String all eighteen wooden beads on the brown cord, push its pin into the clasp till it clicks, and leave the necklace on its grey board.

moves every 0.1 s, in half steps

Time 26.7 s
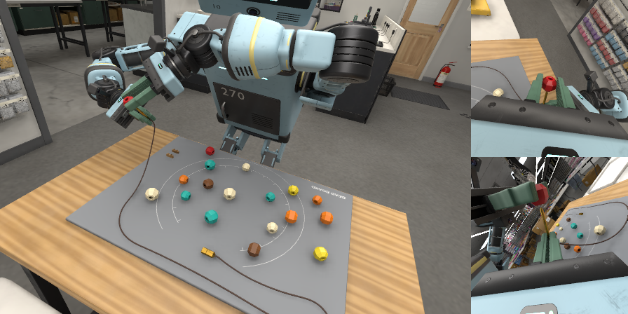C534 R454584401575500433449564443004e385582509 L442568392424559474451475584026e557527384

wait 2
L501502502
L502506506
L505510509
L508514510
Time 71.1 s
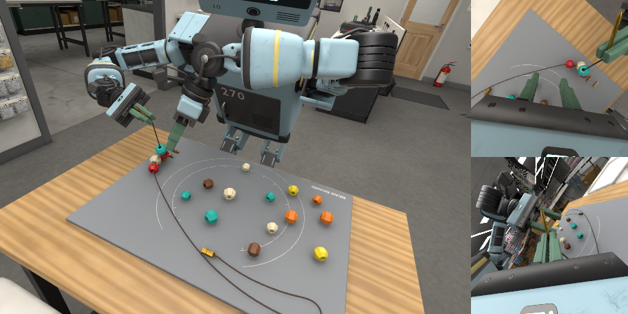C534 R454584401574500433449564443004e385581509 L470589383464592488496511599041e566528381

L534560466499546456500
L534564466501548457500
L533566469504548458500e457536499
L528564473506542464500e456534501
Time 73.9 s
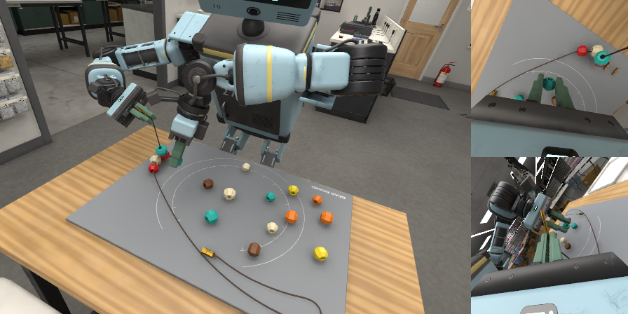C534 R455583401574500433449564443004e385581509 L471595379469595489502512599023e563533380

R508502505 L464426530503458544500
R511502507 L462428531506460545500
R511500507 L460428532508460546500
R510500505 L459430532510462545500
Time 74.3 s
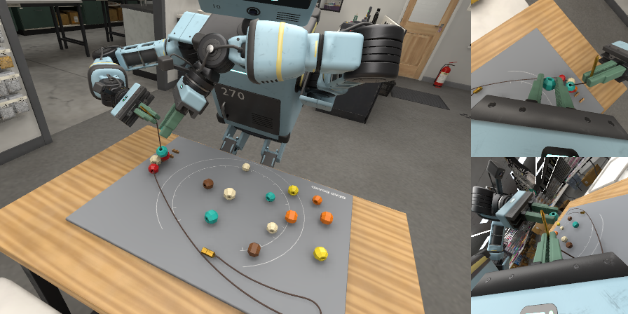C534 R457584403574500433449564443004e385581510 L463579387444581480469502595023e568525382

R508500505 L455432534513466546500
R508500505 L447436536515468548500e490486508
R505500502 L444446538517472545500e474498505
L445472529512482532500e463508503
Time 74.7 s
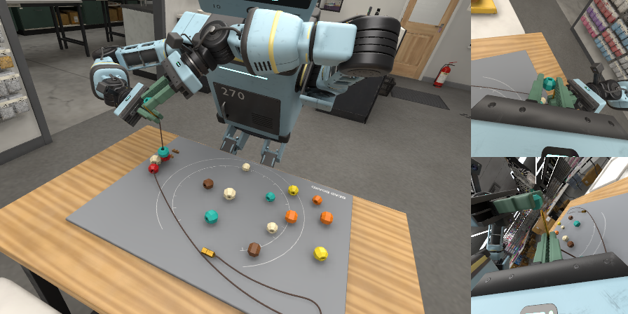C534 R458584404574500433449564443004e385581510 L452566395426562474452478585023e566523384

R500500500 L454502515507492514500
L472510506
L490504502
hold
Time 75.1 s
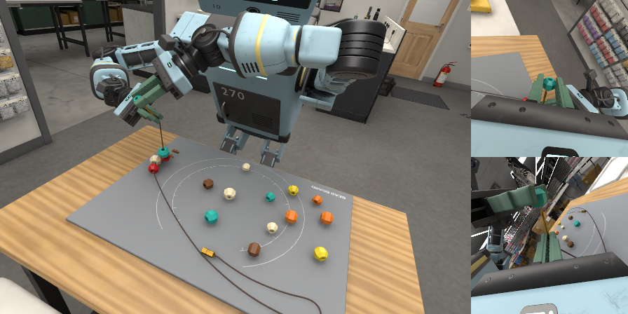C534 R458584404574500433449564443004e385581510 L447567396424559474452475584023e560525384

L502502499
hold
hold
L500500500
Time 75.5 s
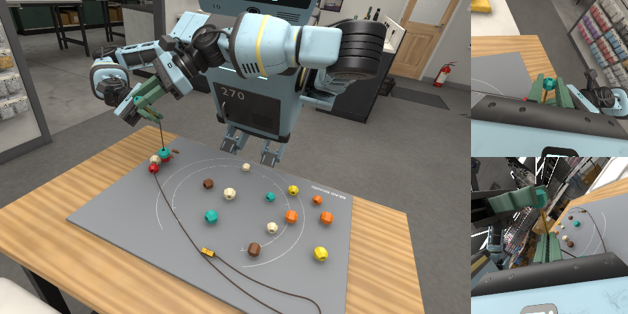C534 R458584404574500433449564443004e385581510 L447568396424559474452475584023e560525384

hold
hold
L501502502
L503506503
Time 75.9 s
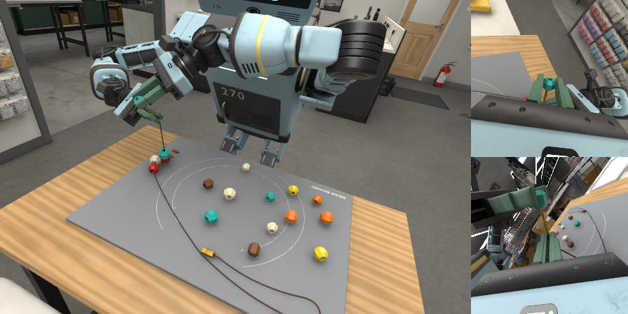C534 R458584404574500433449564443004e385581510 L447568396424559474452475584023e560525384

L507512506
L510516509
L511520513
L511520513
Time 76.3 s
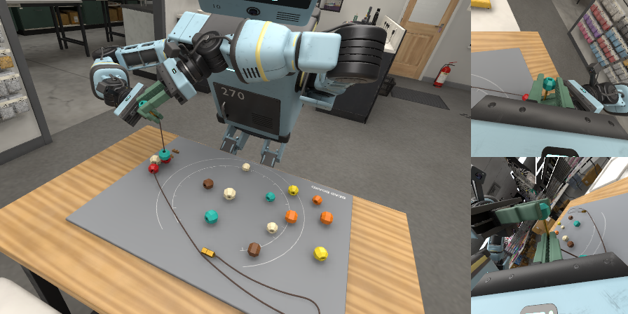C534 R458584404574500433449564443004e385581510 L449572398424560474452475584023e561527383

L508516510
L504510505500498500513
L503504503
hold
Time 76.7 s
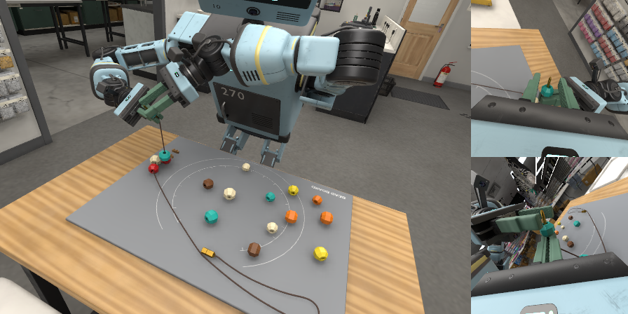C534 R458584404574500433449564443004e385581510 L450574400424560473451475583036e561528382

hold
L499500498500500500464
hold
L500500500
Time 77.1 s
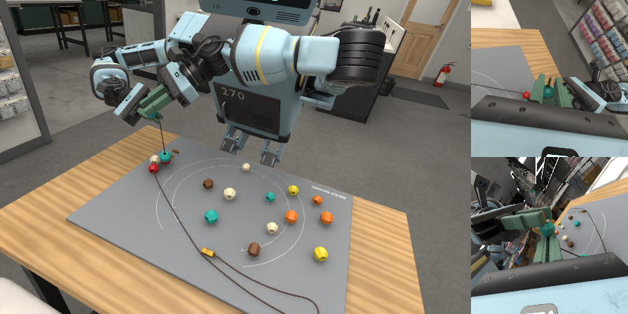C534 R458584404574500433449564443004e385581510 L450574399424560473451475583012e561528382

hold
hold
hold
R500500500500500500540
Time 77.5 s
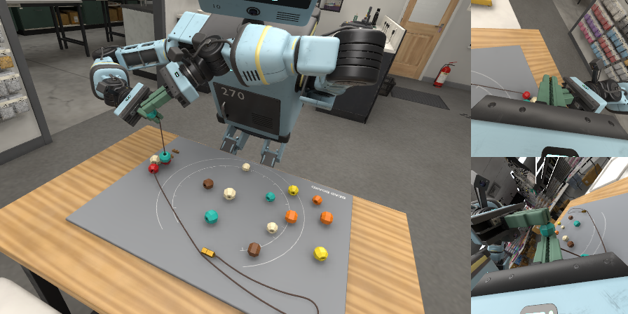C534 R458584404574500433449564443004e385581510 L450574399424560473451475583003e561528382

R500500500500500500540
R500500500500500500540
R500500500500500500540
R500500500500500500530
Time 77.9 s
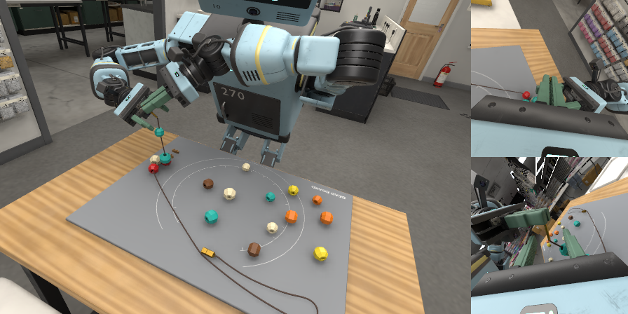C534 R458584404574500433449564443059e385581510 L450574399424560473451475583003e561528382

hold
hold
hold
hold
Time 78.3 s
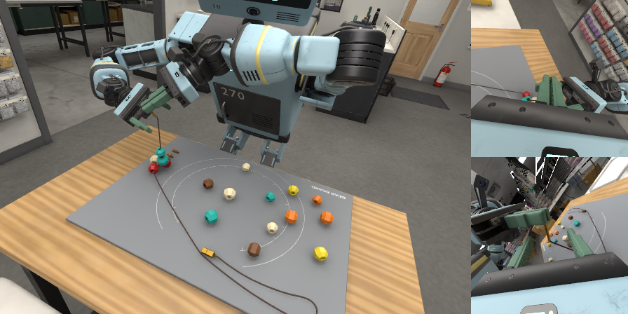C534 R458584404574500433449564443068e385581510 L450574399424560473451475583003e561528382

hold
hold
hold
R500500500500500500460
R500500500500500500460
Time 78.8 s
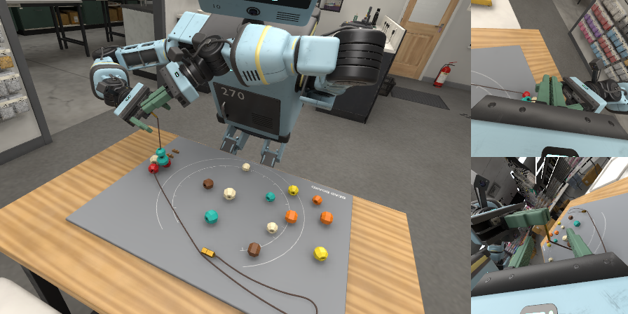C534 R458584404574500433449564443058e385581510 L450574399424560473451475583003e561528382

R500500500500500500460
R500500500500500500460
R500500500500500500464
hold
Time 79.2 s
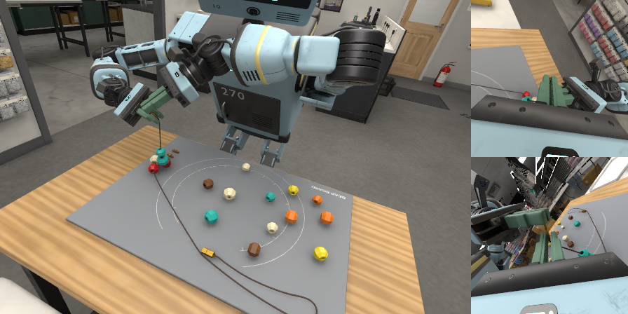C534 R458584404574500433449564443004e385581510 L450574399424560473451475583003e561528382

hold
hold
L500500500500500500514
hold
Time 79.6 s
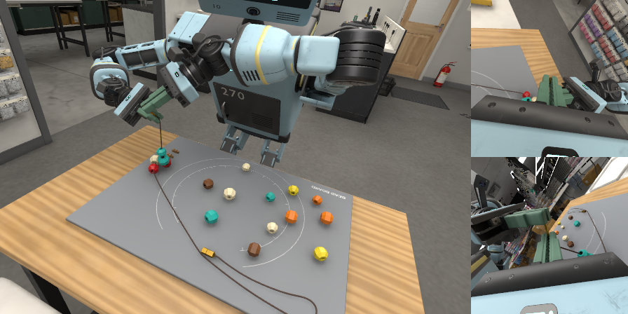C534 R458584404574500433449564443004e385581510 L450574399424560473451475583012e561528382

hold
hold
L500500500501500502527
L512490504e511490502
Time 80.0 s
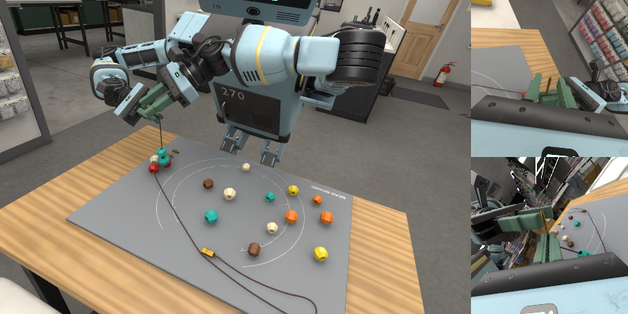C534 R458584404574500433449564443004e385581510 L450574400424559474451474583039e561528382

L529478511e527476505
L553486506503500490500
L574510494509500478500
L580536479515498465500
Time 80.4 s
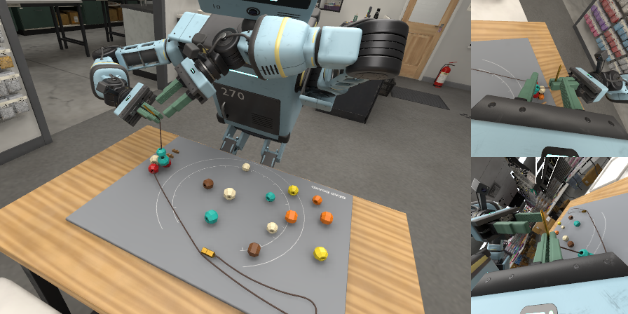C534 R458584404574500433449564443004e385581510 L463573399431568476448476582044e570524383

L575556472520496454500
L570566470521496452500
L567570469521496452500e504512494
L564572470521496452500e493518492
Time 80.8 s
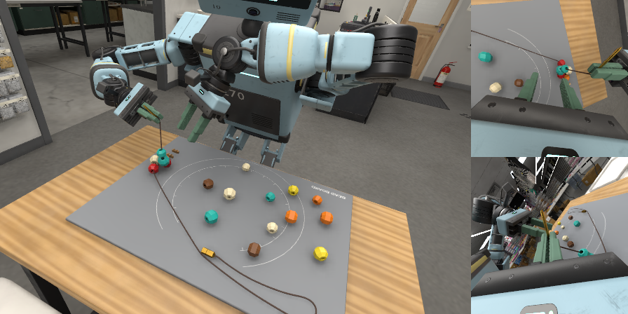C534 R458584404574500433449564443004e385581510 L478587392460590486438485577044e574525382

L560574472519496453500e479526490
L556578473518496451500e471526491
L552578474518494451500
L539568479512496464500
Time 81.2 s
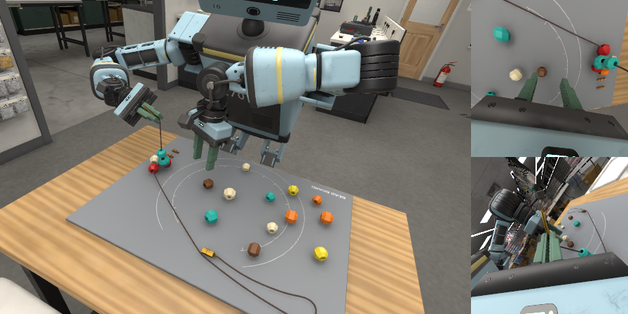C534 R458584404574500433449564443004e385581510 L490604386494600498432497574044e569531380

L525560487506498481500
L512538493502498493500
L504518499501500497500
hold
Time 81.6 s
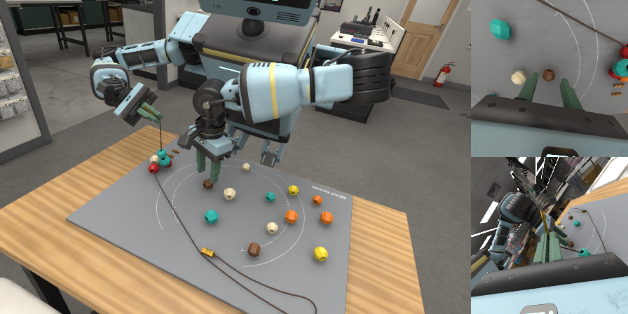C534 R458584404574500433449564443004e385581510 L492611385500600500432500573044e566536378

hold
hold
L502520499
L502538499
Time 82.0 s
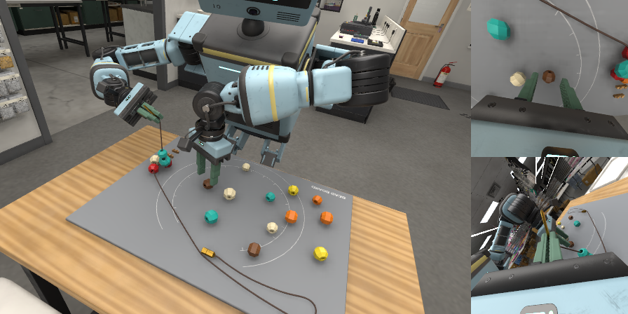C534 R458584404574500433449564443004e385581510 L492614385500600500432500573044e566537378

L500540500500498500500e495512498
L500528500
L500518500
L500510500500500500460
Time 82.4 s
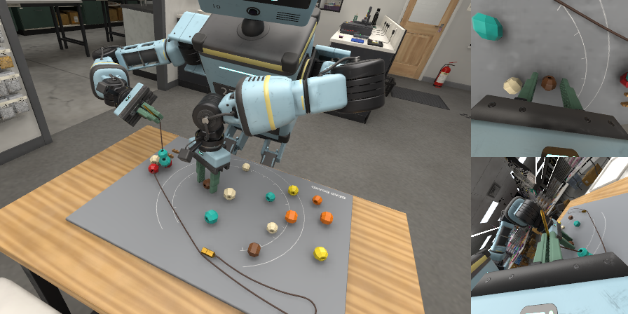C534 R458584404574500433449564443004e385581510 L492620385500600500432500573044e565540378

L500504500500500500460
L500500500500500500462
L500500500
L498496501
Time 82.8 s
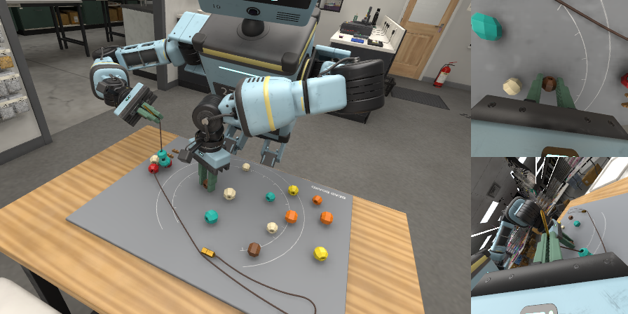C534 R458584404574500433449564443004e385581510 L492620385500600500432500573026e565540378

L496474501499500503500
L491446503498500507500
L477424508492502520500
L462410512487504535500e536452510
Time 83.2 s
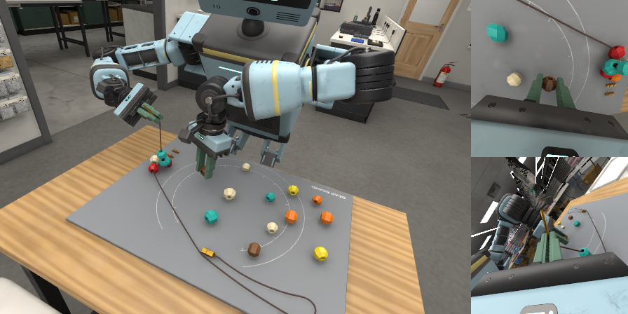C534 R458584404574500433449564443004e385581510 L489607386489599496433495574026e568535378

R503500501 L453406517484506542500
R508500504 L449408519482506545500
R512500504 L445410518482504545500
R517500506 L441410519482504545500e517468513
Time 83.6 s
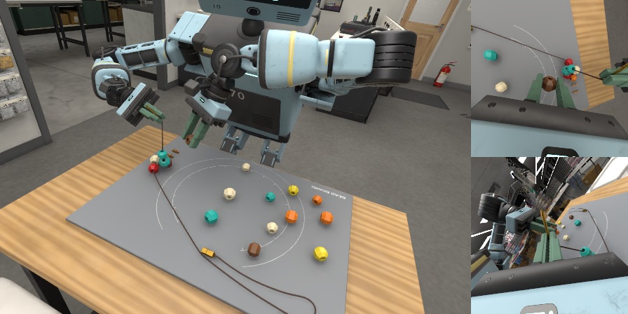C534 R460584404574500433449565443004e385581510 L477587391457589485439484578026e574527381

R518500508 L435412522481504547500e507468514
R517500506 L432414523480504546500
R514500503 L424422524482504543500
R510500503 L419436523483504540500
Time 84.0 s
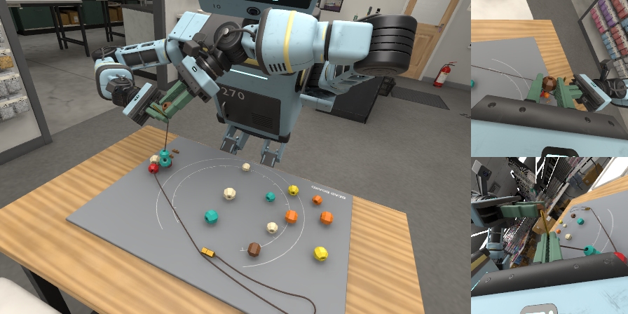C534 R464584406574500433449564443004e385581509 L462569396430567475448476582026e573521383

L430470517489502528500
L448500509494502513500e458512501
L470508500e474504503
L491506499
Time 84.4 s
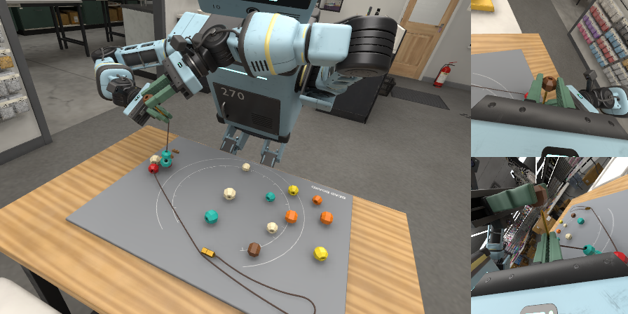C534 R464584406574500433449565443004e385581509 L452567398424559474452475584026e565523384

hold
hold
hold
hold
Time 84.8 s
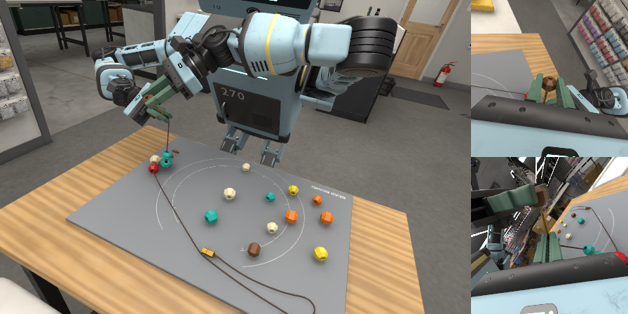C534 R464584406574500433449564443004e385581509 L452568398424559474452475584026e565523384

hold
hold
L500502500
L501506504
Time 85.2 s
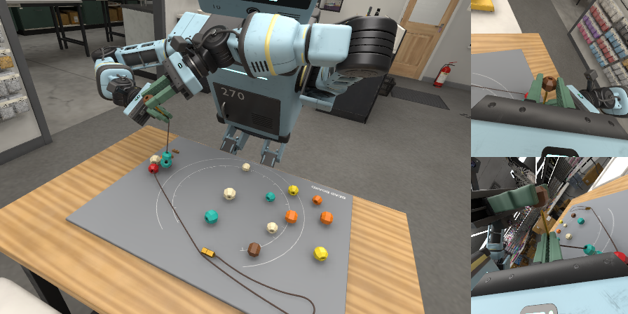C534 R464584406574500433449564443004e385581509 L452568398424559474452475584026e565523384

L505512507
L508516510
L510518511
L511518513
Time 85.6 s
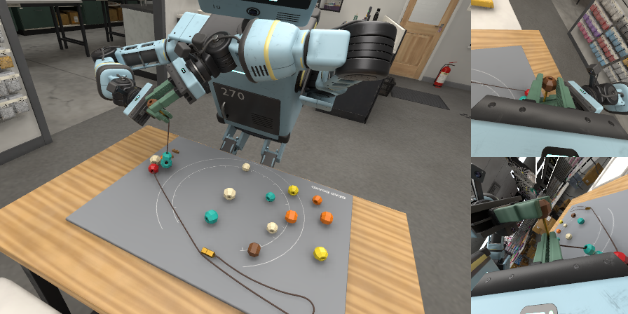C534 R464584406574500433449564443004e385581509 L454571400424559474452475584026e565525383

L510514509
L507510506500500500513
hold
hold
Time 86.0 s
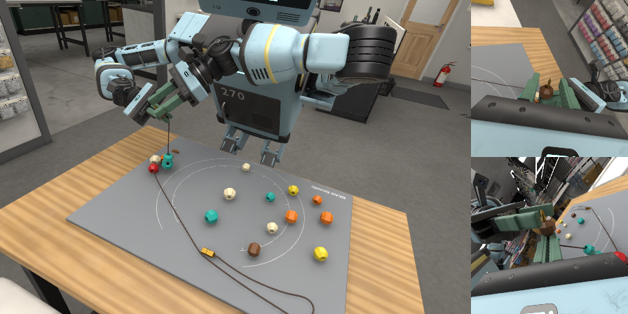C534 R464584406574500433449564443004e385581509 L455573401424559474452475584039e565526382

hold
L500500500500500500461
hold
hold
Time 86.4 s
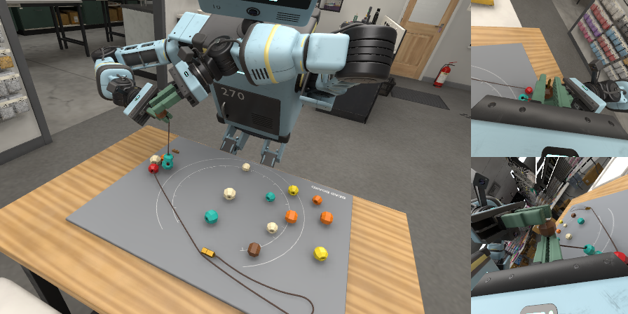C534 R464584406574500433449564443004e385581509 L455573401424559474452475584008e565526382

hold
hold
hold
R500500500500500500540
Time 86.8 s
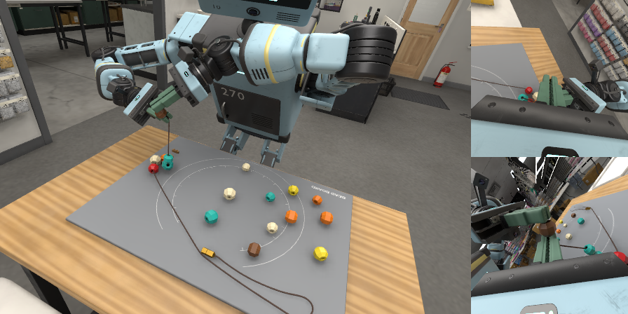C534 R464584406574500433449564443004e385581509 L455573401424559474452475584003e565526382

R500500500500500500540
R500500500500500500540
R500500500500500500540
R500500500500500500529
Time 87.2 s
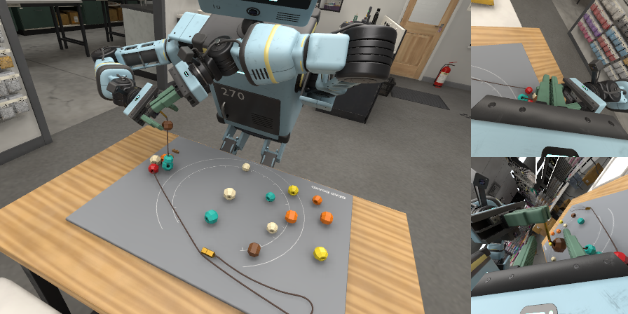C534 R464584406574500433449564443061e385581509 L455573401424559474452475584003e565526382

hold
hold
hold
hold
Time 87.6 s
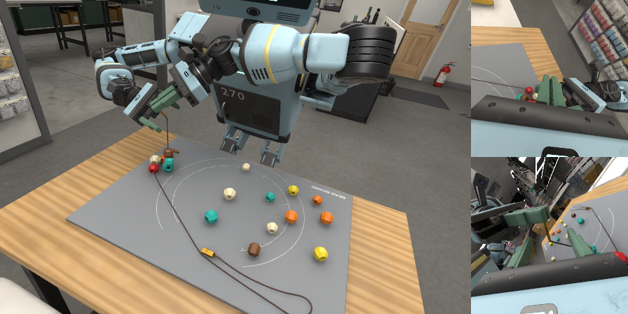C534 R464584406574500433449564443068e385581509 L455573401424559474452475584003e565526382

hold
hold
hold
hold
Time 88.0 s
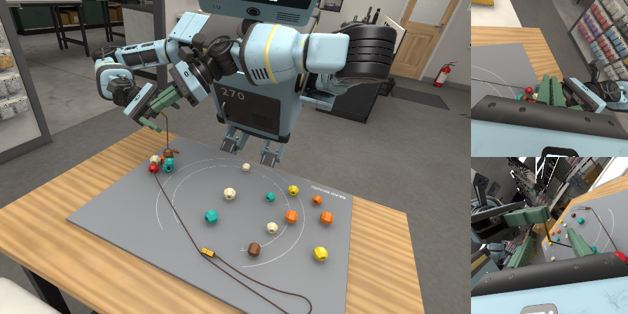C534 R464584406574500433449564443068e385581509 L455573401424559474452475584003e565526382

hold
R500500500500500500460
R500500500500500500460
R500500500500500500460
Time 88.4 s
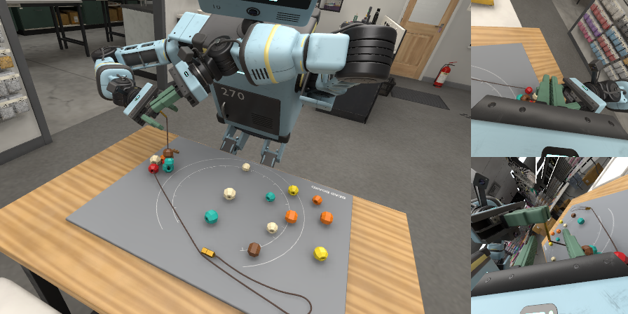C534 R464584406574500433449564443044e385581509 L455573401424559474452475584003e565526382

R500500500500500500460
R500500500500500500463
hold
hold
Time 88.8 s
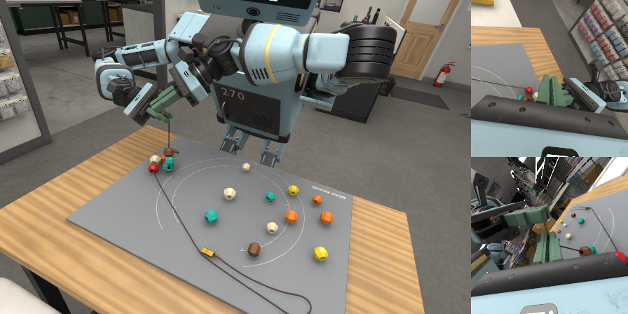C534 R464584406574500433449564443004e385581509 L455573401424559474451475584003e565526382

hold
L500500500500500500514
hold
hold
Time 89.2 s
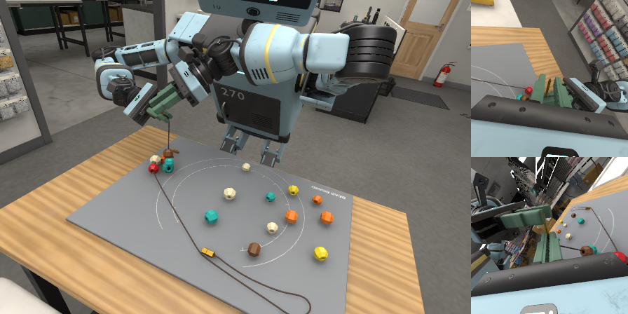C534 R464584406574500433449564443004e385581509 L455573401424559474451475584017e565526382

hold
L501500502500500500530
L515488507
L533476509
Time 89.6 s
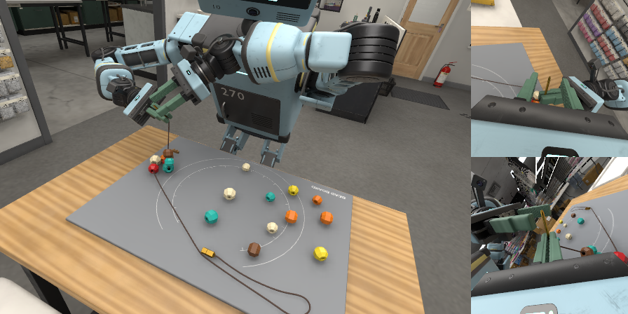C534 R464584406574500433449564443004e385581509 L458572402424559474452475584048e566525382

L553486489504500492500e553478504
L565508463506500481500e563478504
L566530442511500471500
L564546430513500461500
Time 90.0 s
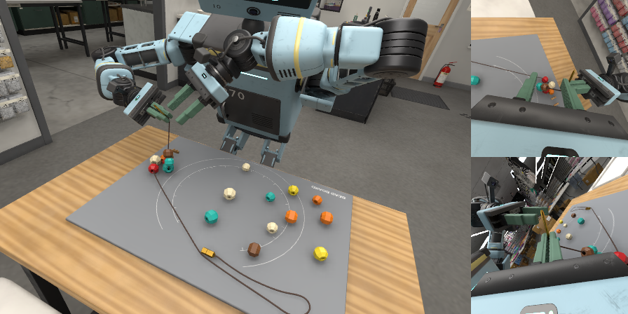C534 R464584406574500433449564443004e385581509 L471575393435572477448479582047e578522383

L559554427516500458500
L556556426516500456500
L554558427516500456500
L553560429516500456500
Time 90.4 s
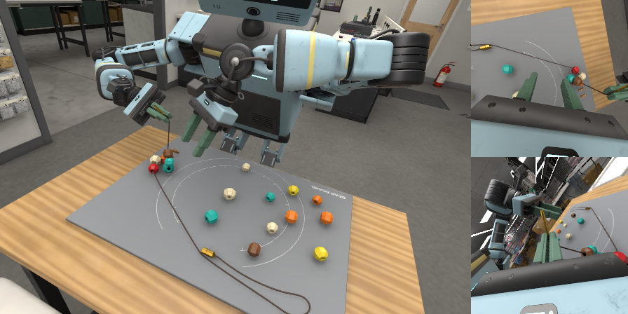C534 R464584406574500433449564443004e385581509 L483587376462591487442487580047e581527381

L551562430514502457500
L547562432515502458500e462528490
L546568434515500458500e455526493
L542570440512500462500
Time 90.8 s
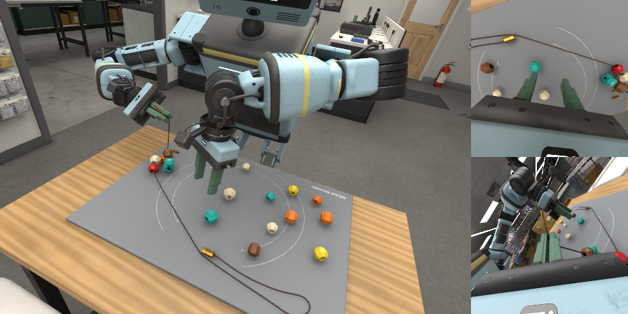C534 R464584406574500433449564443004e385581509 L493601361492600498440497580047e573533378

L530562455508500476500
L518550472502500489500
L508530486
L501512497
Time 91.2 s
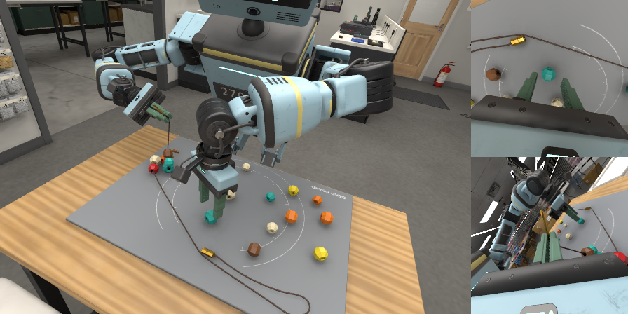C534 R464584406574500433449564443004e385581509 L497610356500600500440500580047e569540377

hold
L500500500
hold
hold
L501518497500496500500
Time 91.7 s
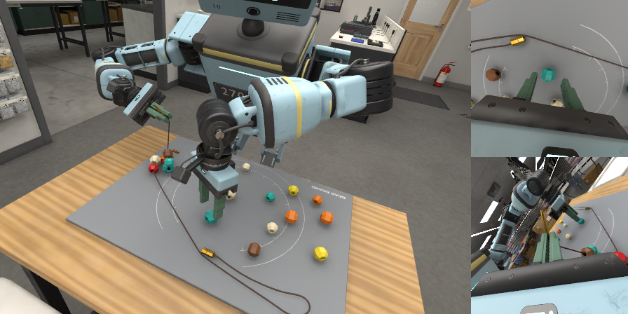C534 R464584406574500433449564443004e385581509 L497611356500600500440500580047e569540377

L500536494500492500500
L500540494500490500500
L499528498500492500500
L500516500e498502501
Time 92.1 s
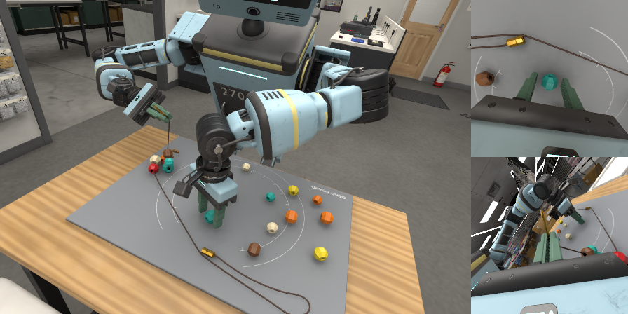C534 R464584406574500433449564443004e385581509 L497618355500600500435500576047e568544376

L500510500500498500460
L500504500500500500460
L500500500500500500460
L500500500500500500469
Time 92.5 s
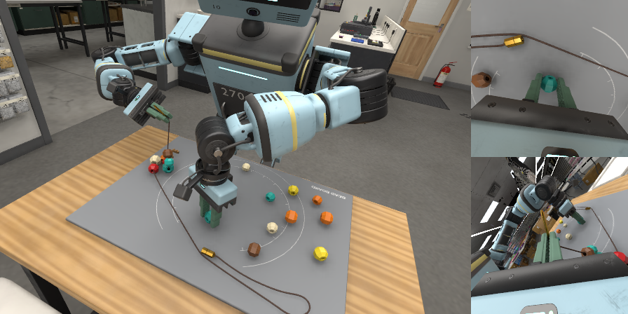C534 R464584406574500433449564443004e385581509 L497619355500600500435500576029e567544376

L500496500
L496470506499500503500
L489442517498500507500
L476418532492502520500e533450509
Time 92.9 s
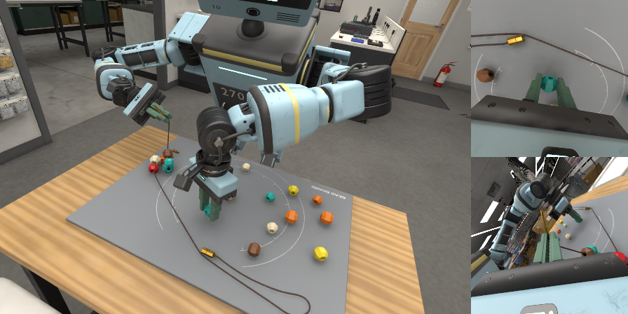C534 R464584406574500433449564443004e385581509 L496613357498600499435499576029e569541377

L462406546487502535500e548448510
R504500501 L455402557484502544500e555452512
R508502499 L451410563485502546500e548456514
R515500499 L446410567483504547500
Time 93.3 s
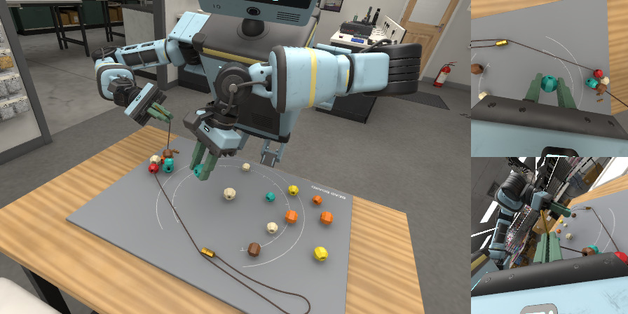C534 R465584406574500433449564443004e385581509 L486592369468594488438489577029e580530379

R517500500 L442412568483504547500
R519500499 L439416571483504547500
R519500499 L436422575482502545500e499488504
R515500499 L429428575482502545500e477498500
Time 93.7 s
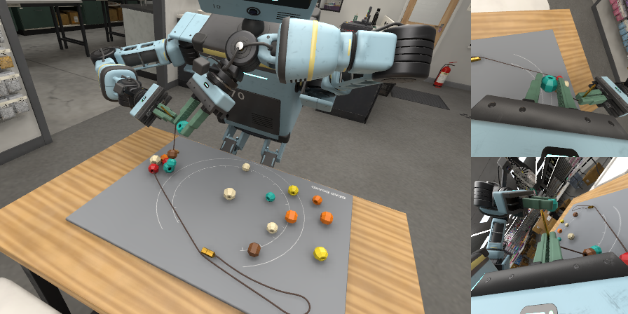C534 R469584406574500433449564443004e385582506 L473574385438576478445479581029e582524382

R510500498 L424440572484502542500e458498501
R504500501 L433470555489502528500e447502500
L448500534e449504500
R500500500 L471508513499500504500e468504501
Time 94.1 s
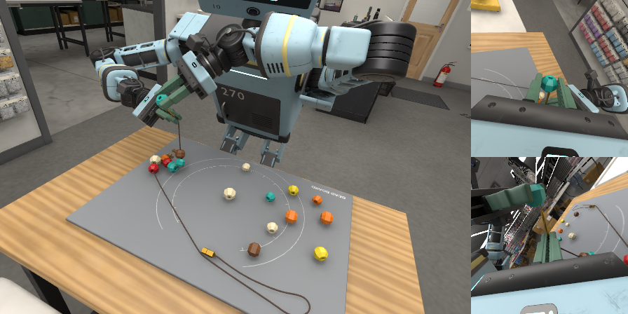C534 R470584406574500433449564443004e385581505 L459567397424560474451475584029e572524382

L490506502e489504500
hold
hold
hold
